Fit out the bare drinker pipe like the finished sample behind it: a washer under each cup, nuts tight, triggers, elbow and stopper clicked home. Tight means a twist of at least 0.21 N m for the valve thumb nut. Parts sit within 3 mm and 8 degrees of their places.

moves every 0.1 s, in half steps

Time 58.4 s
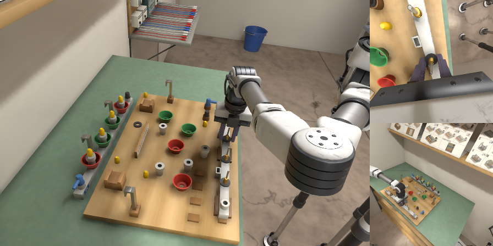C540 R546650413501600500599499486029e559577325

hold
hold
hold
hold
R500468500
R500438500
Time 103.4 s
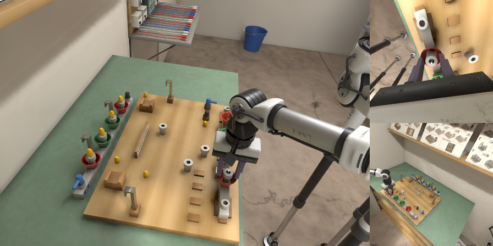C540 R540641369501600500400501507036e602562306

R500500500500432500500e498500502
hold
hold
R500500500500500500482
hold
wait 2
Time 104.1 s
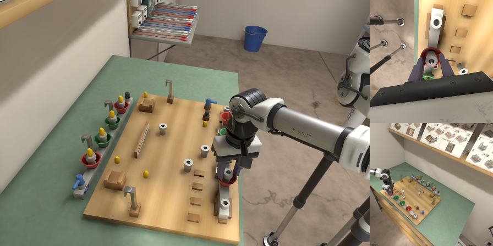C540 R540641369501600500403501477036e602562306

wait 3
R500500500500500500492
hold
hold
R500500500500546500500
R500500500500594500500
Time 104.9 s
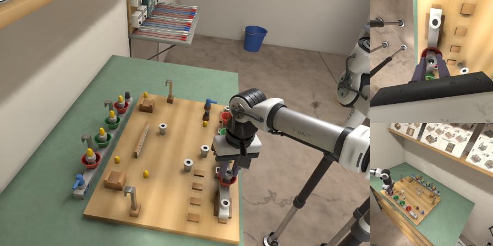C540 R540641369501600500401501489025e602562306

R500500500500612500500
R500500500500612500500e500514498
R500500500500614500500
R500500500500614500500
R500500500500614500500
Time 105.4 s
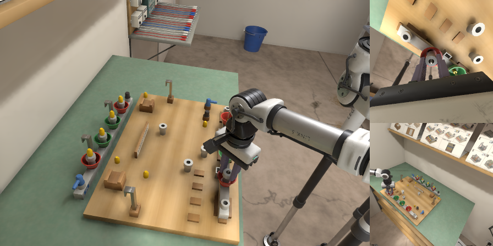C540 R540641369501600500440500580025e602564306

R500500500500614500500
R500500500500614498500e502510496
R500500500500612498500
R500500500500612500500
R500500500500614500500
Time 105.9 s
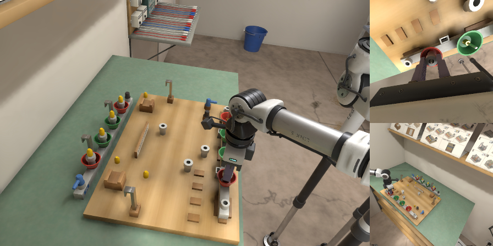C540 R540642369500600500539500592025e602566305

R502500500500614500500
R502500500500614498500e500512498
R500500500500614498500
R500500500500614498500
R500500500500614500500
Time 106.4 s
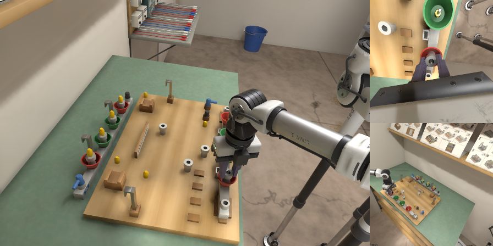C540 R540642369501600501599499512025e602568305

R500500500500612500500
R500500500500612500500
R500500500500614500500
R500500500500614500500e498510500
R500500500500614500500
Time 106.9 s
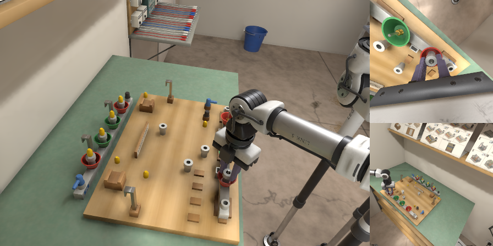C540 R540642369501600501561500421025e602569305

R500500500500614500500
R500500500500606500511
R500500500500568500500
hold
hold
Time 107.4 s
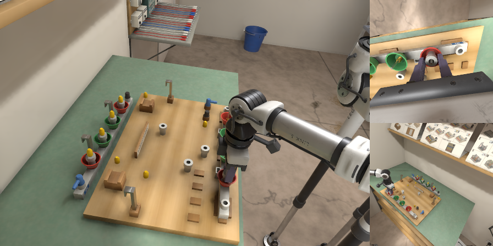C540 R540642369501600501494501400036e602569305

R500500500500492500500
R500500500500454500500
R500500500500412500500e498504502
R502500500498390500500
R500500500500386500500
